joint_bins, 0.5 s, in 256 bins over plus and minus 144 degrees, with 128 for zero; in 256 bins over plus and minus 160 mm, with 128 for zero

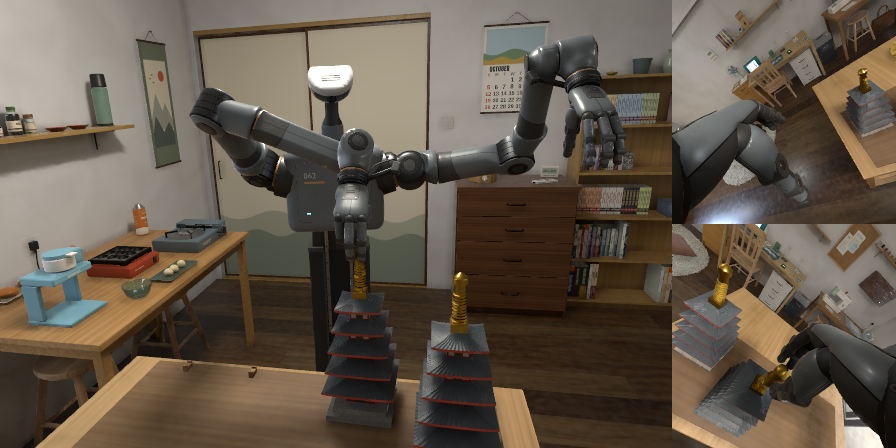R joints 123 43 -99 115 83 -74 108, 530 59 373, -1 0 -100, 99 -17 -1, 34, tips 17 22 124, 26 72 125, 6 72 125, -13 40 65. L joints 28 93 17 94 90 -96 12, 497 504 546, 0 -1 -100, -100 0 0, 96, tips 17 13 122, 29 -106 123, 6 -107 125, -18 -107 121. Torso joints 693. Base. Camera 1400 44 681, -96 -3 -28, -2 100 -4

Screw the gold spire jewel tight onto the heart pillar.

119 139 134 128 139 152 68 89 128 128 128 128 128 128 128 128 128 128 128 128 128 128 128 128 128 128 128 255 128 128 128 128 128 128 128 128 128 128 128 128 127 128 128 128
